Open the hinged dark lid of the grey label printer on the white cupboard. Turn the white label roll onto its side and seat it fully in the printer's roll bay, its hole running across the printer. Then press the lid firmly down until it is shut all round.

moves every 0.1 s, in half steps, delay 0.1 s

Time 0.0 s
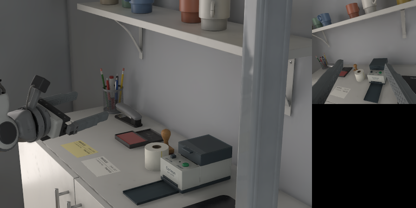C518 R465586513555507583577532446080e406502480

hold
R504504505496500502500
R507510510491502506491
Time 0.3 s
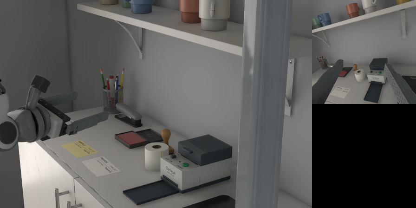C518 R465586513555507583577532445080e406502480

R513520519483504513500
R520530530475504521486
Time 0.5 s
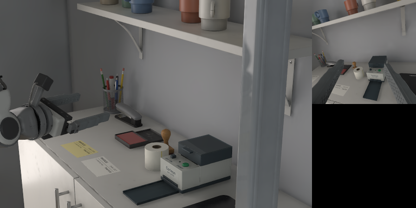C518 R466587515556512582576532443072e404501481

R525536538467504525500
R525538540466506527493
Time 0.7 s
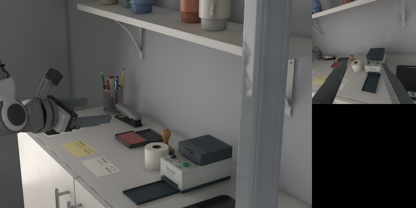C518 R468591518555526579572532439064e400499485

R525540540464506526500
R525540538464506526492
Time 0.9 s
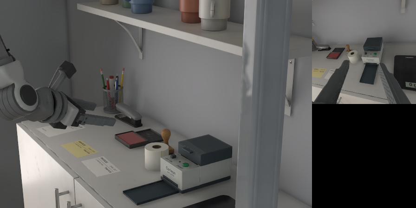C518 R471595523553541574568531434057e395497488

R525542538463506527500
R526540539463506527490
